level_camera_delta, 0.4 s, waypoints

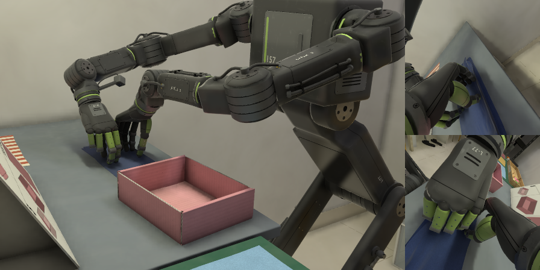R -228 418 1107, 5 100 2, 57 -1 -82, 36, tips 14 22 124, 23 72 126, 6 73 125, -10 40 66, -22 39 59. L -166 416 1154, -11 99 -8, 57 0 -82, 36, tips 15 -22 124, 21 -72 125, 4 -73 126, -12 -73 122, -28 -75 109. Base. Camera 438, 1 31 95, 100 -3 0

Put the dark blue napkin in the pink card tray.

R500503500500500500501t500500500i500500500m500500500r500500499l500500500 L500503500500500500500t500501500i500500500m500500500r500500500l500500500 B500500500
